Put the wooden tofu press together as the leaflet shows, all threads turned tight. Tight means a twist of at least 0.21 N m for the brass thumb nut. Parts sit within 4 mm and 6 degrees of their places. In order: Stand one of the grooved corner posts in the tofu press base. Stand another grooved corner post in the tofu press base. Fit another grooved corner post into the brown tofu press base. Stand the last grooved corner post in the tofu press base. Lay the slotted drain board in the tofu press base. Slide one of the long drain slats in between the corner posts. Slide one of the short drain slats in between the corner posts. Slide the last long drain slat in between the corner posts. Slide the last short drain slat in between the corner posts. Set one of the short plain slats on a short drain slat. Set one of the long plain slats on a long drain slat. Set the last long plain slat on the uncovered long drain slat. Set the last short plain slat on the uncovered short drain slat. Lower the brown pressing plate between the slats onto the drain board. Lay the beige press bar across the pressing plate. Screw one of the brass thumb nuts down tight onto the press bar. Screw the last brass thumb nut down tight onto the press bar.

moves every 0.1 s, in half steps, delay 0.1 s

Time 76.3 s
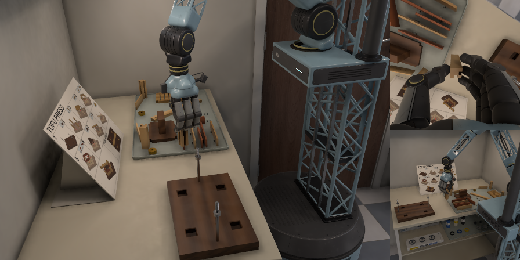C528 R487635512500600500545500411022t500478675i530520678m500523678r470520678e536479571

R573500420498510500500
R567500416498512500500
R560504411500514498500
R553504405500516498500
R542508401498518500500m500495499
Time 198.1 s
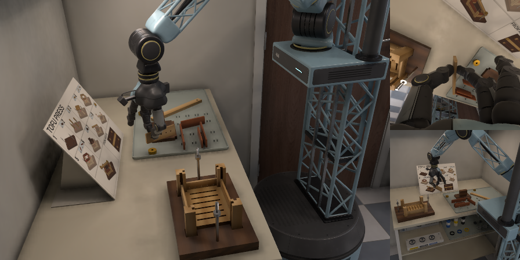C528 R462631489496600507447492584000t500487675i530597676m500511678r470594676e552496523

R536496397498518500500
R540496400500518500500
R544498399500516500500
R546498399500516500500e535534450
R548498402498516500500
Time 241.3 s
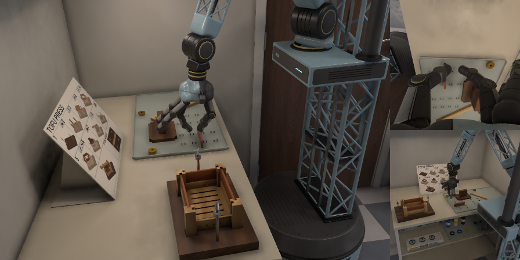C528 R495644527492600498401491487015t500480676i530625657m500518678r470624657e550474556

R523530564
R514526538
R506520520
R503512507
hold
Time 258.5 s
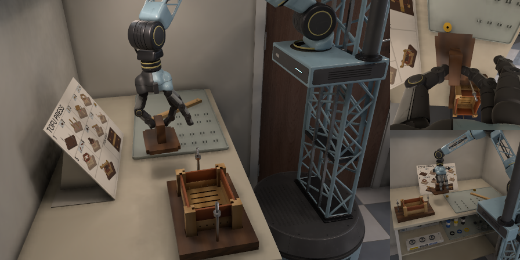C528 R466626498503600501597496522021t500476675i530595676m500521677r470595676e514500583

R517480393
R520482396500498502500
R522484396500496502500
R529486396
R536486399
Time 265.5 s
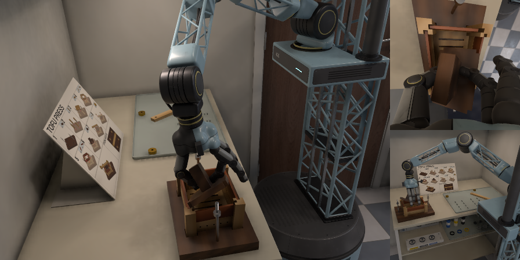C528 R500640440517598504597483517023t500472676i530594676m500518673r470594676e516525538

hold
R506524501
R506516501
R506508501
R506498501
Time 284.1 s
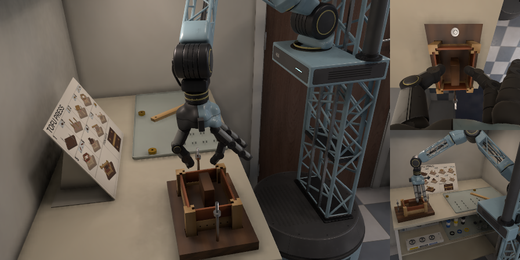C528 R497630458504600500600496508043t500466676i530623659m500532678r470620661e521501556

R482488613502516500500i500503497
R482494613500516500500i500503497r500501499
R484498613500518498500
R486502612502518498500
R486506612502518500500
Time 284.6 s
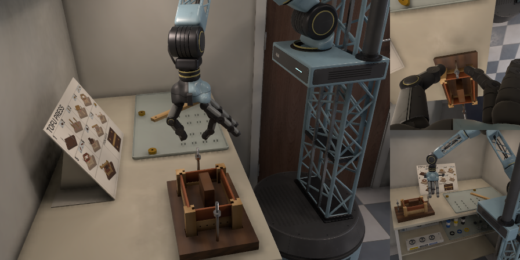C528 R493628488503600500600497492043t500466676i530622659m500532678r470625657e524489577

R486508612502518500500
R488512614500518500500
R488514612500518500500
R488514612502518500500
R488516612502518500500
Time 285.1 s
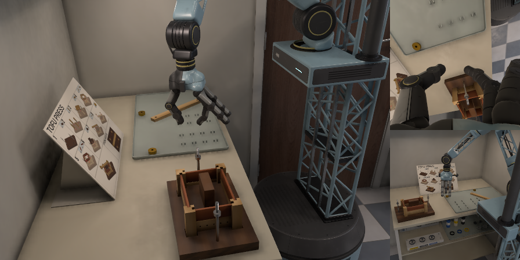C528 R490631518502600499597498475043t500466676i530622659m500532678r470625657e529481593

R488516612502518500500
R490516612500518500500
R488516612500518500500
R488518612502518500500
R490520610502518500500
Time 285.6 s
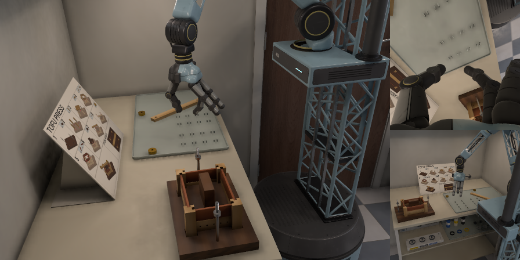C528 R487635548502600499591498459043t500466676i530622659m500532678r470625657e533477607

R490518610502518500500
R490518612502518500500
R488518612500518502500
R489520610500518502500
R489520610502518500500
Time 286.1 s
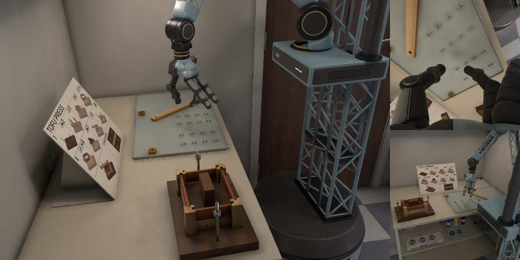C528 R484641577501600499583499444043t500466676i530622659m500532678r470625657e536477621

R490520610502518500500
R490520610502518500500
R490522610502516500500
R489526608502516500500
R490532594500516500500
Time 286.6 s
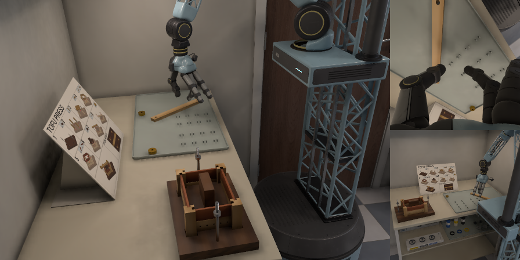C528 R481646607501600500573499432043t500466676i530622659m500532678r470625657e537480635

R494534574500514500500
R497530544
R497522522502502502500
R499512506
R500506500
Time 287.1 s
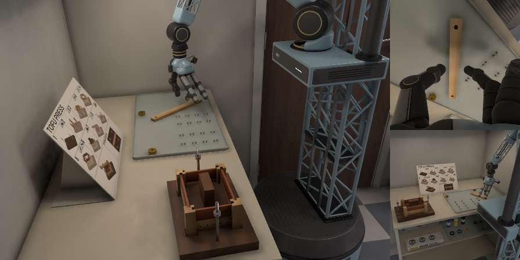C528 R480654621500600499568499426043t500466676i530622659m500532678r470625657e534484641

hold
hold
hold
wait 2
R502510502
R502522502
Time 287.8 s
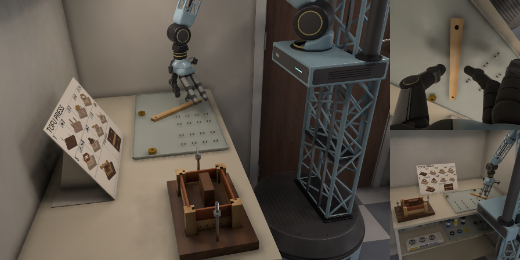C528 R480654621500600500568500426043t500466676i530622659m500532678r470625657e534485640

R502538502
R500546500
R502542500
R500528500
R502514500
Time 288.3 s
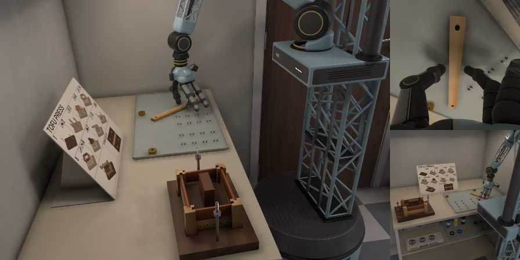C528 R480664622500600500568500426043t500466676i530622659m500532678r470625657e527491639

hold
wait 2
Rt500503500i500503497m500497500
R500502500t500504500m500495500
Rt500504500
Rt500504500i500503497m500495500
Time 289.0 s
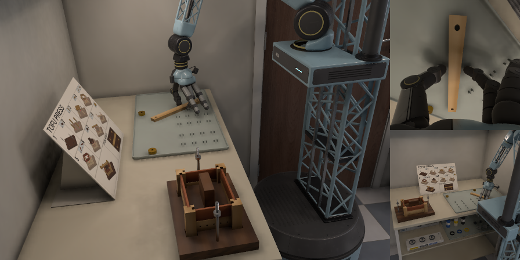C528 R480665621500600500568500426038t500469675i530622660m500530678r470625657e526491639

Rt500504501m500495500
Rt500504501m500494500
Rt500504500
Rt500506500m500494500
Rt500505500m500494500
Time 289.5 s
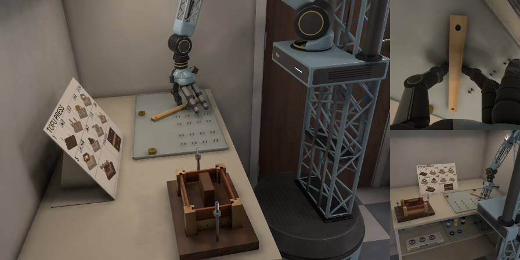C528 R480665622500600500568500426029t500473676i530621660m500526678r470625657e526491639

Rt500502500
R500502500t500506498i500503497m500490497r500499501
R500492500t500516493i500500499m500474489r500495504
R501478496t500526488i500496503m500461480r500493506
R503456478500498500500t500528487i500494505m500459478r500493506
R503442456500494500500i500494504m500458478r500492506
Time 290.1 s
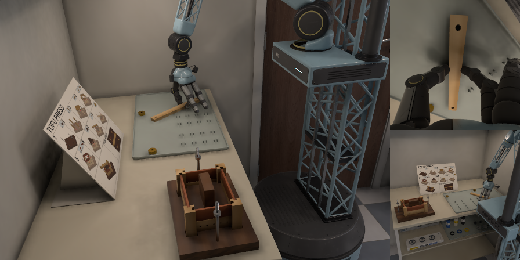C528 R480662621500600500568500426023t500476675i530615665m500523678r470620661e529488639

R505442429500490500500i500496503r500492506
R508450406500486500500i500496502r500492506
R509460393500484500500i500495503r500492505
R509466391500482500500r500492505
R510468390500482500500i500494504
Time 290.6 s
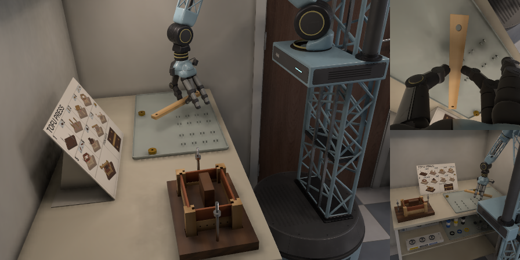C528 R482649599499600500576501435023t500477675i530608670m500523678r470608670e534479626

R510468390498482500500i500494503r500494504
R511470390498484500500
R509472390498484500500
R510472390498482500500i500496502r500500499
R509472390498482500500i500495502
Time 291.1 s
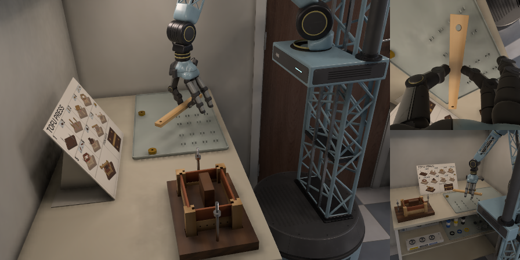C528 R485641569499600500585500448023t500477675i530601674m500523678r470601674e534476612

R509472391498484500500r500501499
R510472390498484500500i500496501r500496502
R510474388498482500500
R511474390500482500500
R510474390498482502500
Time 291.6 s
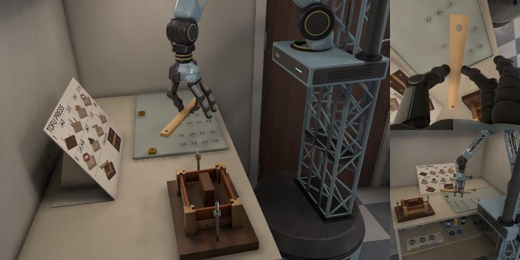C528 R487634539500600499593500462023t500477675i530595676m500523678r470598675e533477599

R511476390498482502500r500498501
R511476390498482500500
R512478388498482500500
R512480386498480500500
R514484388498480502500
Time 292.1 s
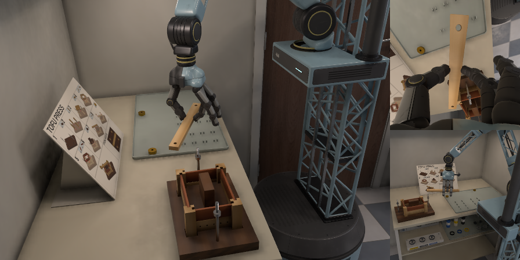C528 R490627510500600498598500478023t500477675i530594676m500523678r470596676e529481586

R516486389498480502500
R518488387498480500500
R516492387498480500500
R516496387498478502500
R518496387498478502500
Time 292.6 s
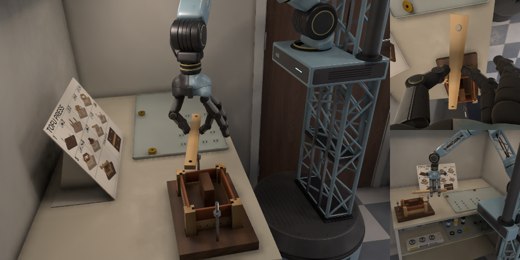C528 R494625480501600498600499497023t500477675i530594676m500523678r470596676e525490569

R520498390498478502500
R517502401498480500500
R514506417498484500500
R510506443498490502500e493532464
R507506469500494502500
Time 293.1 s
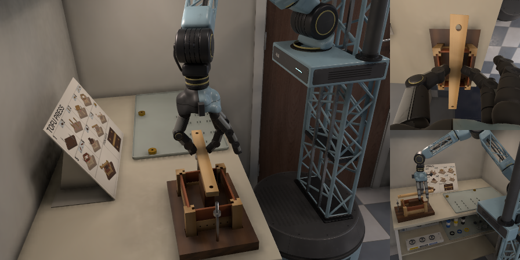C528 R499625453501600498599499515023t500477675i530594676m500523678r470596676e523501553

R503504488
R499502496498498502500
hold
R500500500498500500500
hold
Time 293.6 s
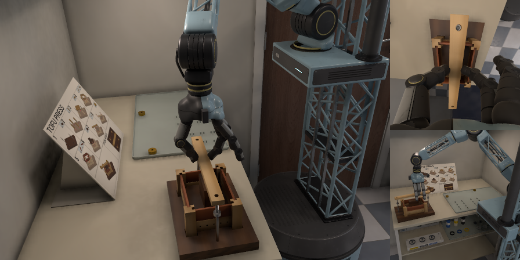C528 R499626451500600497598500517023t500477675i530594676m500523678r470596676e522502552

hold
hold
R502504502498500498500
R500508502497500495500
R500512502495500495500
R500512502495500495500
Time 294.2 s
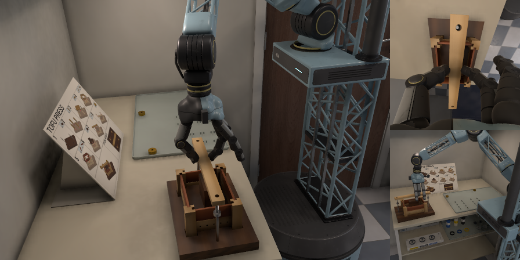C528 R499628450503600495599498517023t500477675i530594676m500523678r470596676e521504553

R500512502
R500512502
R500510500
hold
R500502500
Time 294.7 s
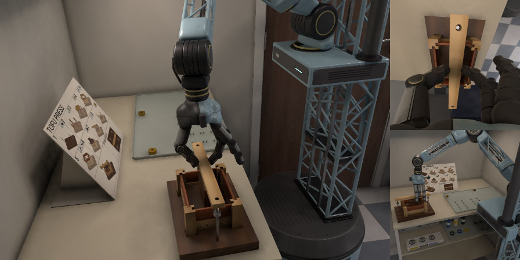C528 R499631451505600494598497517023t500477675i530594676m500523678r470596676e519506554

hold
hold
R500500502
hold
hold
hold
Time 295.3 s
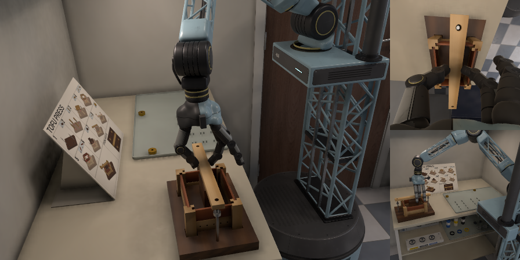C528 R499631451504600494598497517023t500477675i530594676m500523678r470596676e519506554

R500506500
R500514500
R500522500
R502524500
R502518500
R500510500
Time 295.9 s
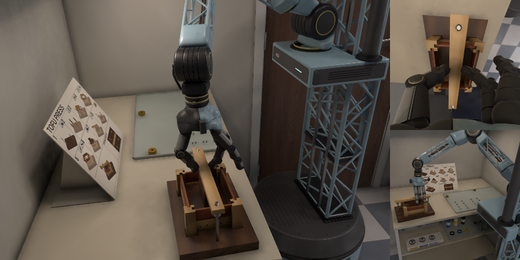C528 R499636451505600494598497517023t500477675i530594676m500523678r470596676e518508552

R500504502
R500502502
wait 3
Rt500513495m500477491
Rt500501500m500499500
Rt500499500m500501500
hold
Rt500499500
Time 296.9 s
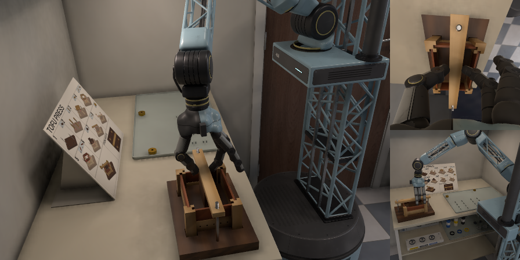C528 R499637451504600494598497517028t500475675i530594676m500526678r470596676e518508552

R500500500t500499500i500502499m500500499r500502499
Rt500495500i500504498m500504500r500504498
Rt500490500i500516491m500508500r500516491
Ri500520489r500517490
Rt500495500i500517490m500504500r500516490
R500498502i500515490r500513490
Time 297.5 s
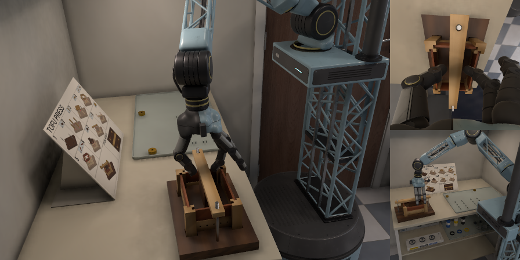C528 R499637451504600494598497517043t500466675i530611667m500533678r470611668e518509552

R500488502i500510492m500499500r500510492
R497478503i500508494r500505495
R487470514r500505496
R472468527500498500500i500502498r500505496
R453472549502498500500r500503497
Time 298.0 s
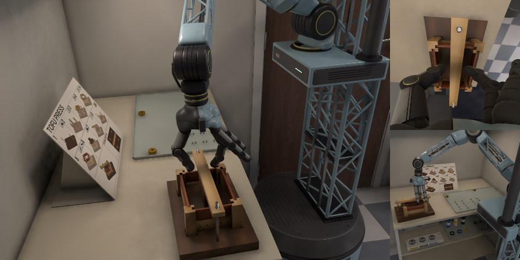C528 R497632453504600494598497517043t500466675i530624657m500532678r470620662e518506556

R437480566r500504496
R432490577502498500500
R435498584502496502500
R440508587503496503500
R446516591
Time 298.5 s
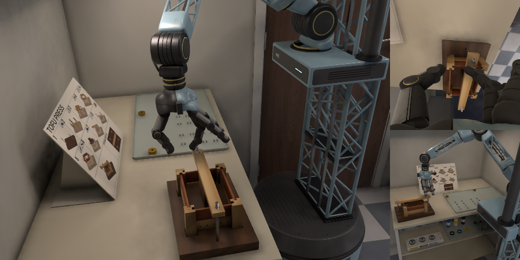C528 R481629472503600495598498520043t500466675i530624657m500532678r470624657e515503570

R450524591504498501500
R452526592503498503500
R455530593503498503500
R455532593503498503500
R455536593e482512553
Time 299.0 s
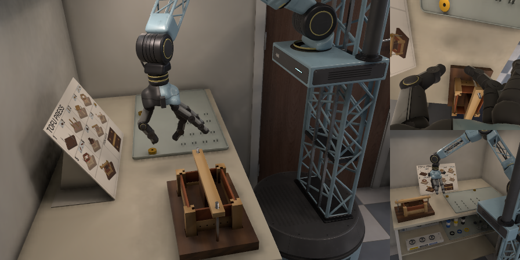C528 R468636496502600498598499522043t500466675i530624657m500532678r470625657e511503584

R458536589502498500500
R456538589502498502500
R459542585502498502500
R468546571502498500500
R474548554
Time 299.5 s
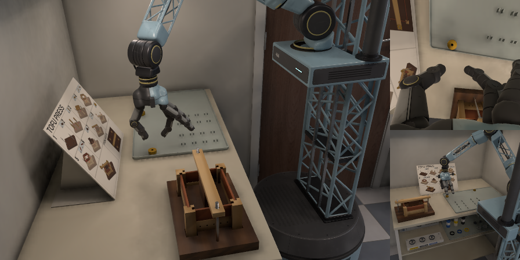C528 R457646520500600499597500524043t500466675i530624657m500532678r470625657e507507597

R485538530
R496524511502500502500
R500512502
hold
R500502500
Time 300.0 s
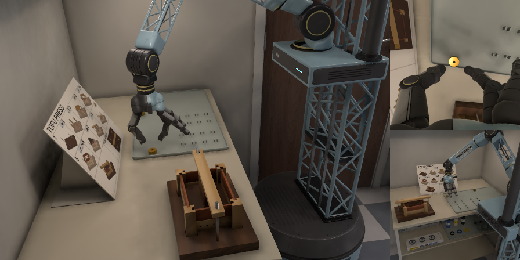C528 R454654525500600500597500524043t500466675i530624657m500532678r470625657e505510598

hold
hold
R500500500
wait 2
R500510500
R498522500
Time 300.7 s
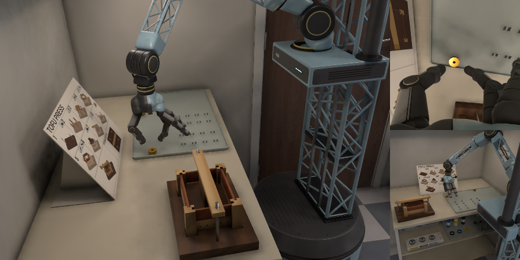C528 R454655525500600500597500524043t500466675i530624657m500532678r470625657e505511598

R498536498
R498542498
R498538500
R500528502
R500514500
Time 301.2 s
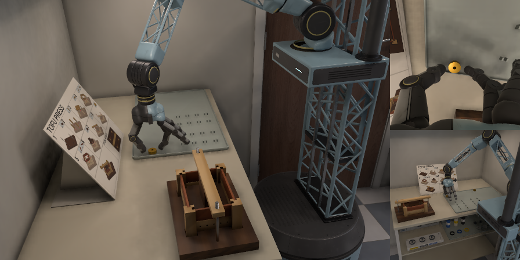C528 R454664525500600500597500524043t500466675i530624657m500532678r470625657e502517595

hold
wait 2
Rt500503501m500496500
R500502500t500506501m500493500
Rt500509500m500490500
Rt500511500m500489500
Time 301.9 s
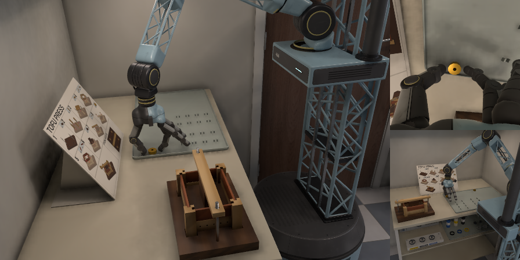C528 R454665525500600500597500524036t500469676i530624657m500528678r470625657e502517595

Rt500503499m500496499r500499501
Rt500508497i500496504m500487495r500495504
Rt500515494i500493506m500477490r500493506
Rt500519493i500493506m500472488r500492506
Ri500492506r500492506
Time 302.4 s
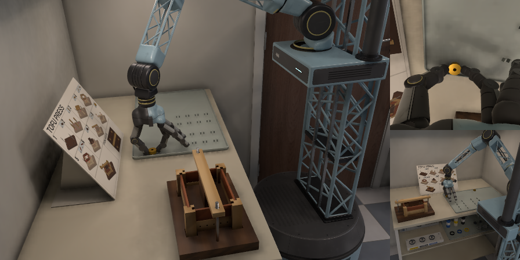C528 R454665525500600500597500524024t500475675i530620661m500522677r470620661e502517595

Rt500518493i500492506m500472488r500492506
R500498500i500492506r500492505
R500488500i500492505r500492505
R502476500i500492505r500492505
R505456495500498500500i500492505r500492505
